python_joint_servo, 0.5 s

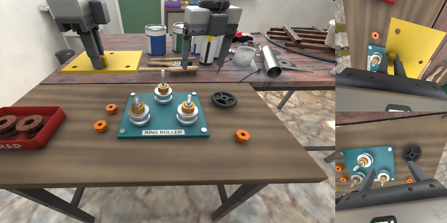R joints 114 23 -92 77 -70 101 -133, 484 -96 941, 0 0 -100, 16 -99 0, 90. L joints 125 35 -102 89 -62 100 -36, 446 163 963, 0 0 -100, 100 2 0, 16. Torso joints 220. Base. Head 0 43. Camera 124 0 1099, 73 0 -68, 0 -100 0
right.servo_j([1.982, 0.396, -1.609, 1.343, -1.226, 1.766, -2.327])
right.gripper.move(0.090)
left.servo_j([2.177, 0.614, -1.774, 1.550, -1.082, 1.741, -0.627])
left.gripper.move(0.016)
torso.move(0.220)
base.move(0.000, 0.000, 0.000)
head.move(-0.001, 0.752)

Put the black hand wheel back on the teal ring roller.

right.servo_j([1.888, 0.664, -1.680, 1.540, -1.327, 1.665, -2.386])
right.gripper.move(0.101)
left.servo_j([2.213, 0.377, -1.717, 1.571, -0.992, 1.667, -0.377])
left.gripper.move(0.000)
torso.move(0.221)
